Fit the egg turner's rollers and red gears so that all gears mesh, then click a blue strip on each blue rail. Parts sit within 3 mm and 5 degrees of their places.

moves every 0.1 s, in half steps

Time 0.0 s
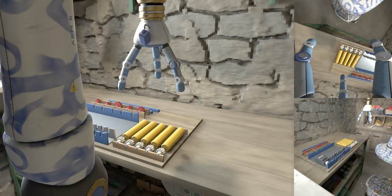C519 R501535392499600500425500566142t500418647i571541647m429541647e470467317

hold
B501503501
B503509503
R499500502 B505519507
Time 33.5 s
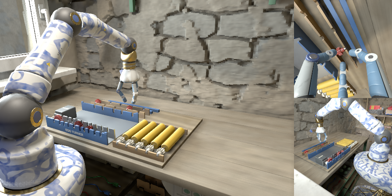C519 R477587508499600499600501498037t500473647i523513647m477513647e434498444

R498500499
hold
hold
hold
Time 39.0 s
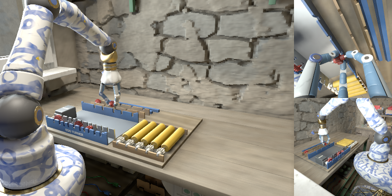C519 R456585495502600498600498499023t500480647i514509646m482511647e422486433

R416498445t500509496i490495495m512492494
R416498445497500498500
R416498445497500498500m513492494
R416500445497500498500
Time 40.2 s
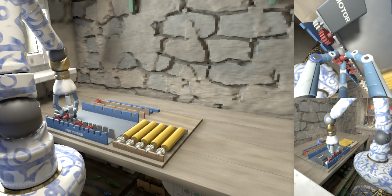C519 R416587468507600495600493499023t500480646i514509646m482511647e409472409

hold
Rt500507497
hold
hold
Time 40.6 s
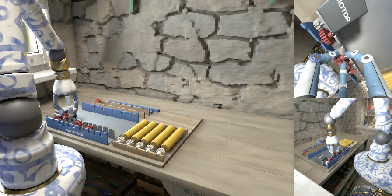C519 R416587468506600495600494499023t500480646i514509647m482511647e409472409

hold
R502510501497500501500
R502522501496500502500
R500524500e488508519
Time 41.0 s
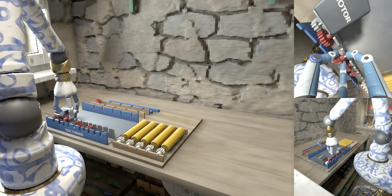C519 R417590468505600493600494499023t500480646i514509647m482511647e408473411

R501520498
R501516498
R500514500t500505498i495498498m507495497
R500508500t500502499i498499499m502498499
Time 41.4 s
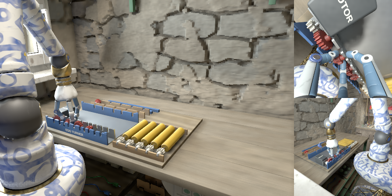C519 R417593468505600493600494499024t500480646i514509647m482511647e406475414

R500504500t500499500i501500500m499500500
Rt500499500i501501500m499501500
Rt500498500i502501500m499501500
Rt500498500i502501500m498501500
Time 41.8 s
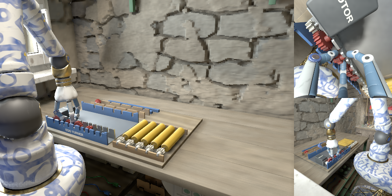C519 R417594468505600493600494499028t500477647i516510647m480513647e406475414

Rt500497500i503502500m497501500
Rt500498500i505503500m498500500
Ri505502500
Rm500500499
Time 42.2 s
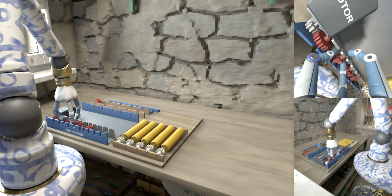C519 R417594468505600493600494499034t500475647i521513647m478513647e406475414

R499492502
R498468503
R502452515
R512458545
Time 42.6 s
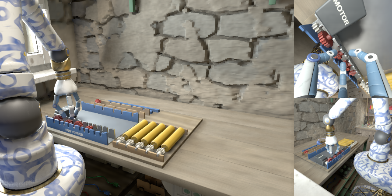C519 R417587471505600494600495499035t500475647i522513647m478513646e407473411

R520472577501500503500t500496500i503502500m497502500
R526488594502500504500t500495500i504502500m496502500
R527496600503500502500
R528498602503500502500
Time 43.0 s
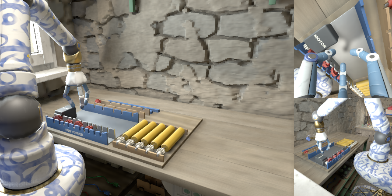C519 R421584489503600494600497499043t500471647i525515647m475515646e407480424

R531500602505500503500
R531500602
R528500602505500503500
R528500602505500503500
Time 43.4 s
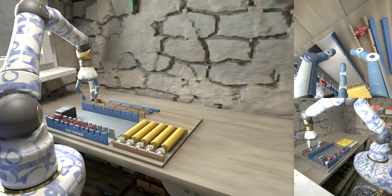C519 R428584514501600496600499498044t500470647i526515647m474515646e410492440

R530498599505500503500
R525500591506500501500
R520506574
R512514545
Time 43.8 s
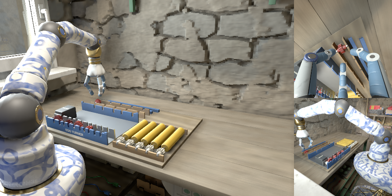C519 R433585532500600498600500499044t500470647i526515647m474515646e417508453

R506518520503500502500
R501512506
hold
hold
hold
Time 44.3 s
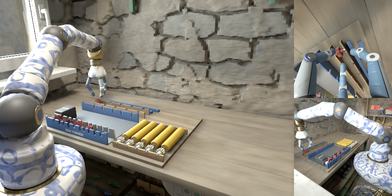C519 R434587534499600499600501499044t500470647i526515647m474515646e418512455

hold
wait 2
R500520500
R499540502
R499542502
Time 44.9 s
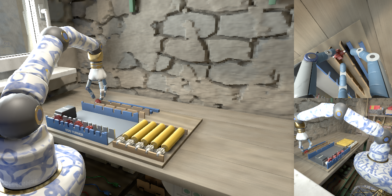C519 R434590534499600499600501499044t500470647i526515647m474515646e418513456

R498534499500498500500
R498518499
R500506500
hold
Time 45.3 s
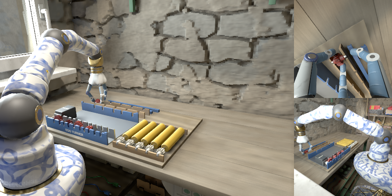C519 R433596534499600499600501499044t500470647i526515647m474515646e418514456

Rt500503500i497498500m502499500
Rt500505500i495497500m504498500
Rt500505500
Rt500505500i495497500m504498500
